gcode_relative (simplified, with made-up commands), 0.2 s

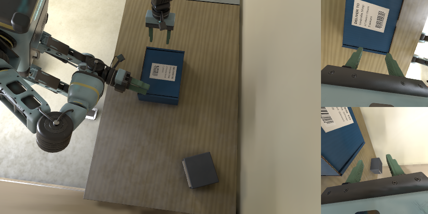R 559 -207 149, 96 -16 -24, 23 -5 97, 60. L 589 23 163, -1 -25 -97, -100 3 0, 60. Base. Camera 667 -548 986, -4 31 -95, 99 13 0

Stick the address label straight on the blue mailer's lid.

M2
